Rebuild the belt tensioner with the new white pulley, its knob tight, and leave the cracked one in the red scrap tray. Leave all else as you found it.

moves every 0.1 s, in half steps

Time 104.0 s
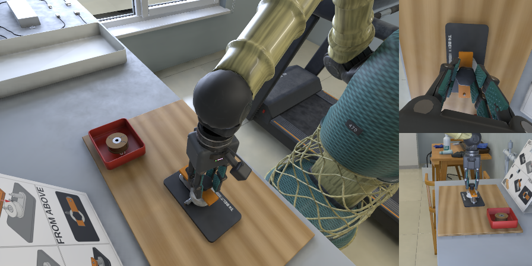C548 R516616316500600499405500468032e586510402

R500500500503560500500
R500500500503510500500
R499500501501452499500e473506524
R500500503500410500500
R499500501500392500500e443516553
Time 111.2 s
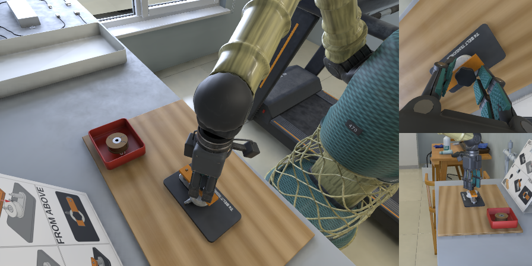C548 R516616316500600501481501402047e571517415

R500498500499390499500
R499502501500390500500e450538535
R501502499501390499500
R501500499501390499500
R500500500499390499500e457540528
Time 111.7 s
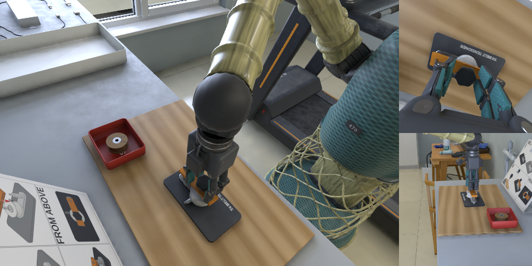C548 R516616315500600500568500427047e558526424

R503500500499388499500
R500500500501388499500e463542520
R501500499501390499500
R501500499500390500500e469540517
R499500501500390500500
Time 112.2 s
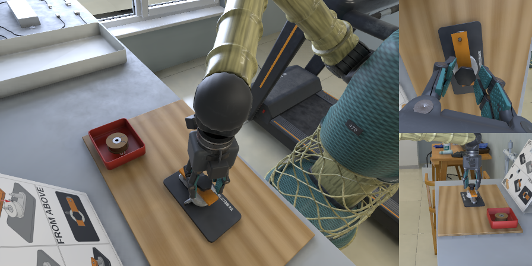C548 R516616315500600500594500533047e548537430

R500502500500392500500e473538513
R501500499501394499500
R500500500501394499500e477536508
R500500500500394500500
R500500500500394500500e480534508
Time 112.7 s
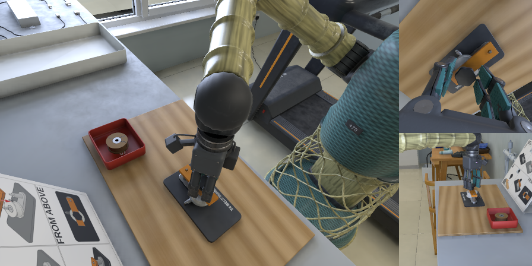C548 R516616316500600500522500598047e542547433

R501500499501396499500
R501500499501396499500e483534503
R501500499500394500500
R500500500500408500460e487528504
R500500500501450499460
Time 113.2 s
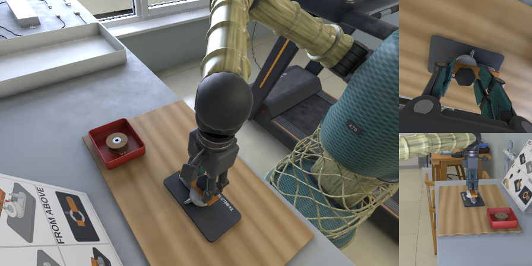C548 R516616316499600500433500574047e538555434

R500502500501488499460
R501500499500502500490
R500500500500502500490
R500500500500500500490
R500500500500500500490
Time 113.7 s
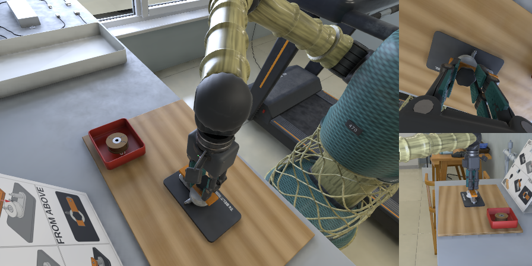C548 R516616315500600500429500571032e538556434

hold
hold
R500500500499544501500
R500500500499590501500e511474500
R501500499499606501500
R501500499499606501500e514470497
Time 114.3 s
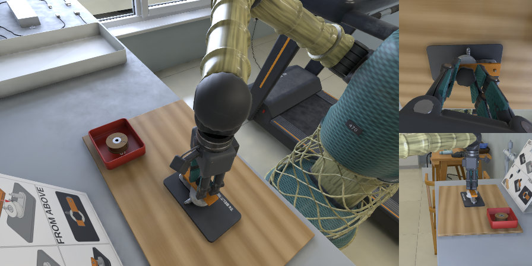C548 R516616316500600500474500597032e540551433

R501500499499606501500
R501500499499606501500e518468496
R501500499500604503500
R501500499500604503500e521466493
R501500499500608503500
